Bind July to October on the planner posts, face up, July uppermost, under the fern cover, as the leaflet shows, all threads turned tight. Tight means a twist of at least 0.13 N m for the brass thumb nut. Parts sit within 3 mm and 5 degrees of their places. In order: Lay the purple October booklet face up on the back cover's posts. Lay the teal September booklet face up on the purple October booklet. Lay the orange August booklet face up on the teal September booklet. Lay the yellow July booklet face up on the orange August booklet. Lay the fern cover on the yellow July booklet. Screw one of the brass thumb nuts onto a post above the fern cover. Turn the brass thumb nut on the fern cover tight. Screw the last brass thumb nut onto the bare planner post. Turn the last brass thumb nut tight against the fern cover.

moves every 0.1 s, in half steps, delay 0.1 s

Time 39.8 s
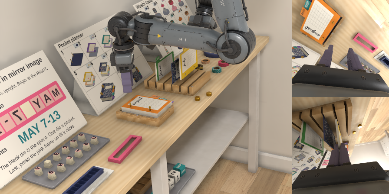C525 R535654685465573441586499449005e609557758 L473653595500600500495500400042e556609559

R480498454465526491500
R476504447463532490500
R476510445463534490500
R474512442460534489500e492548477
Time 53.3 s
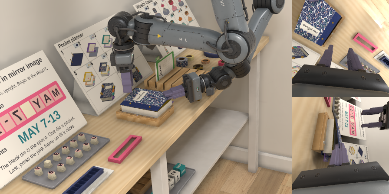C525 R502674619405511471492401487002e607611679 L473653595500600500495500400042e556609559

R500500500500498500512
hold
hold
hold
hold
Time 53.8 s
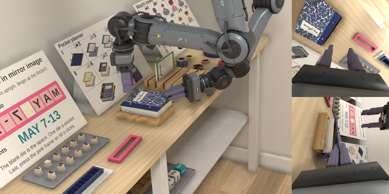C525 R502674619405511470492401487014e606611679 L473653595500600500495500400042e556609559

hold
R503500501
R515500504
R530500508 L503502503
R543500514 L526506519500504500500
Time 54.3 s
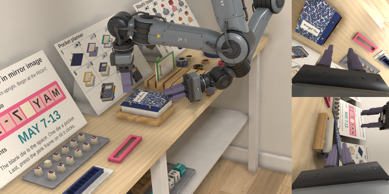C525 R503673619405511470492401487014e607611680 L473653595500600500495500400042e556609559

R553498520503500501506e532492527 L549512537500508500500
R560490530511492504500 L570520554500510500500
R561482543520482506500 L582522566500514500500
R563472562530474508500 L589524572500516500500
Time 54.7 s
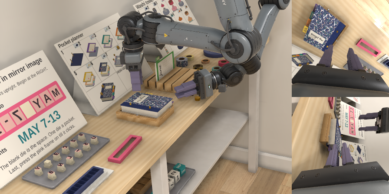C525 R514673623406512468493402484014e615609687 L483655602500600500490500400042e559607554

R568466573535470510500 L592524573502514499500
R571464580536468512500 L592524573502514499500
R574464583536466512500e514428634 L592524573502516499500
R573462586538466512500e511416627 L592524573502516499500
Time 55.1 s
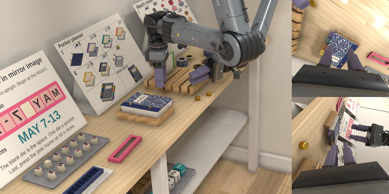C525 R529666639414516452506409459020e622599715 L503661618500600500479500402042e553605543

R574462587538468512500e512406611 L590524574502514499500
R576464587536468512500 L589526572502514499500
R575464589536466512500 L586534569502514499500
R576464591535468510500 L565546552500514500500
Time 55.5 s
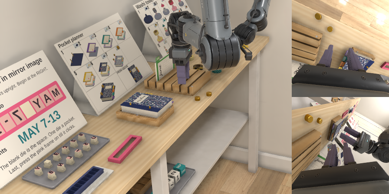C525 R546657658426525438525425439020e625579740 L523666633500600500468500405042e541607544

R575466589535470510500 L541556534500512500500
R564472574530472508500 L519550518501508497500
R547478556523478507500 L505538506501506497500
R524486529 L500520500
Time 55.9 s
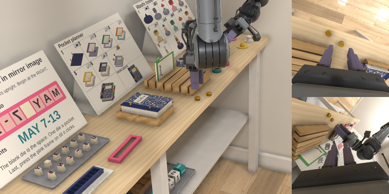C525 R562650677438538431545445429020e630554752 L533677641500600500460500408042e537609552

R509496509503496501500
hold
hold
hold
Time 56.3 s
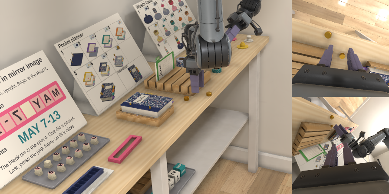C525 R565648680442541430550450429020e631549753 L533680641500600500459500409042e538610552

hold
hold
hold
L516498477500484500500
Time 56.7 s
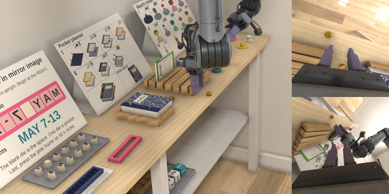C525 R565648680441541430550450429020e631549753 L533680641500600500459500409042e538610552

L524496456500466500500
L486494464500452500500
L432490491500444500500
L403492519500438500500
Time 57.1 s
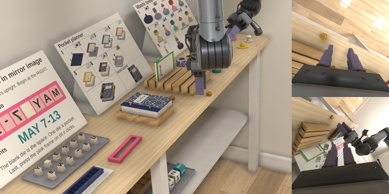C525 R566649680442541430550450429020e631549753 L534679635500600500480500402042e539608546

L400496531500438500500
R500500500 L408496534500444500500
L423498528500450500500
L449508518499462503500
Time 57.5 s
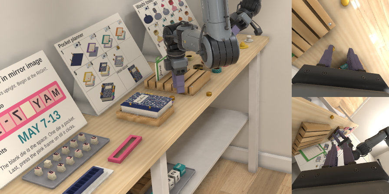C525 R565648680441541430550450429020e631549753 L514678640501600501526500403042e543610556

L474516510499474503500
L489512505
L498502501500496500500
L500500500
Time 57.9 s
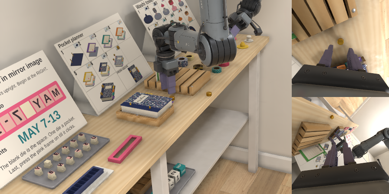C525 R565648680441541430550450429020e631549753 L506680643500600500545500411042e542611562

hold
L503504501
L510518507
L517534510500500500460
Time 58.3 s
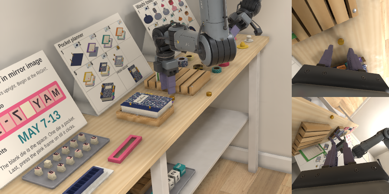C525 R565648680441541430550450429020e631549753 L506680643500600500546500411042e542611562

L515542509500500500460
L509544505500500500460
L501528502
L500508500502500499460
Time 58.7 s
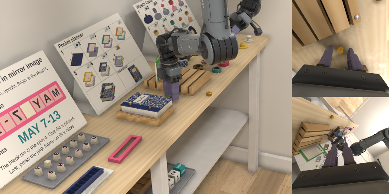C525 R565648680441541430550450429020e631549753 L509689645500600500546500411041e544611566

hold
hold
hold
hold
L500476500
